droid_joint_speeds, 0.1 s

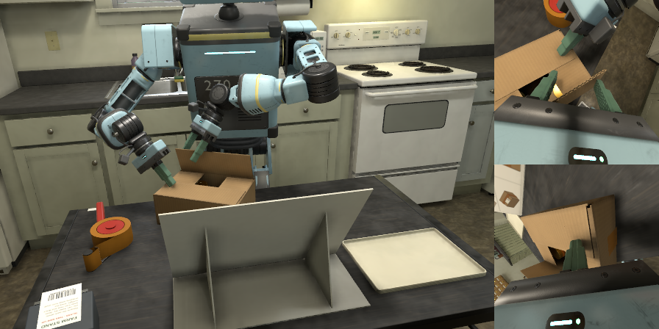R joints 30 44 -22 120 66 -73 56, 415 -190 868, 22 57 -79, -25 -75 -62, 0. L joints 100 7 -104 118 -139 60 -116, 339 -136 929, 29 -54 -79, -88 -48 1, 70. Torso joints 466. Base. Camera 1468 49 1362, -92 0 -39, 1 100 -3

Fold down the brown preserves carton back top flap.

[0.00, 0.00, 0.00, 0.01, 0.00, 0.00, 0.01, 1.00, -0.08, -0.05, -0.07, -0.39, 0.02, -0.28, -0.21, 0.37, 0.000, 0.000, 0.000, 0.00]
